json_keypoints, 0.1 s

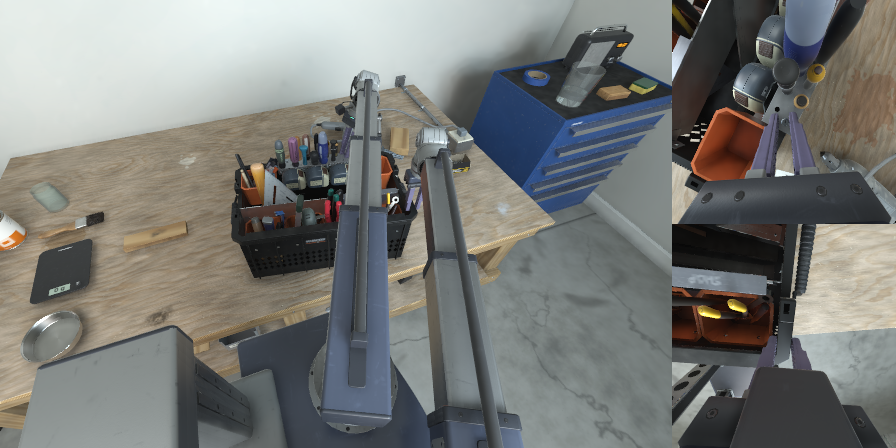R 415 588 240, 0 0 -100, 99 -17 0, 21. L 302 880 255, -34 -13 -93, -37 93 0, 15. Camera -15 75 934, 21 59 -78, 94 -33 0
{"right": {"points": [415.0, 588.2, 359.7, 395.2, 591.2, 239.6, 435.6, 584.2, 239.7]}, "left": {"points": [341.9, 895.6, 366.8, 295.1, 895.9, 255.0, 308.1, 863.7, 254.8]}}

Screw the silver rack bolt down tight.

{"right": {"points": [414.6, 588.1, 359.6, 396.4, 590.8, 239.6, 433.8, 584.3, 239.7]}, "left": {"points": [337.5, 904.6, 367.0, 292.1, 893.1, 255.2, 312.8, 865.1, 255.1]}}
